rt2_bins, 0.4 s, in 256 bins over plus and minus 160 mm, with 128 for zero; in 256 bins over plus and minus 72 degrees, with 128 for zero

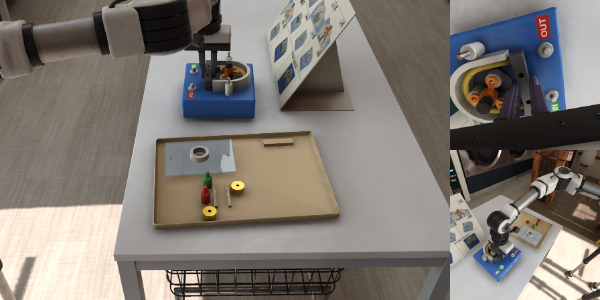R 736 316 84, 0 1 -100, -97 23 0, 15. Base. Camera 534 -769 750, 17 75 -64, 98 -22 0

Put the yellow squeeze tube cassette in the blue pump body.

0 128 128 128 128 128 128 198 128 128 128
